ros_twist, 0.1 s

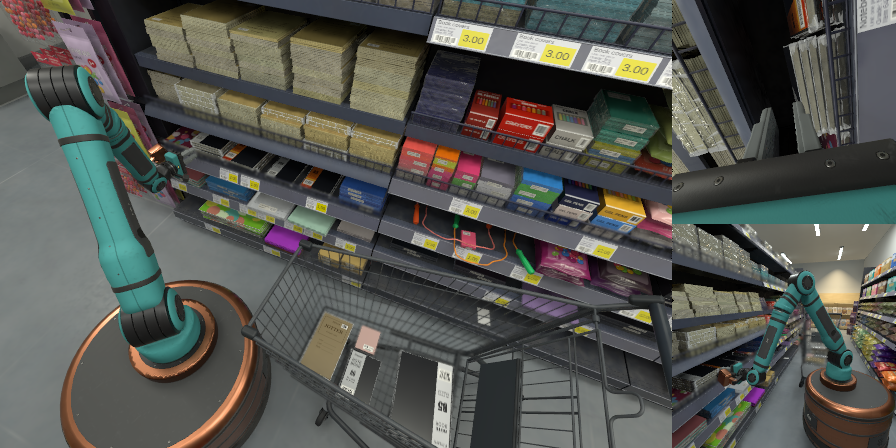R 671 499 615, 100 7 -6, -6 1 -100, 22. Base. Camera -10 -597 1497, 57 29 -76, 50 -87 4

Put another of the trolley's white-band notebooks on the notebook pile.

twist: {linear: {x: -0.099, y: -0.179, z: 0.070}, angular: {x: 0.13, y: 0.46, z: -0.55}}
gripper: {position: 0.022}
cmd_vel: {linear: {x: 0.000, y: 0.000}, angular: {z: 0.00}}
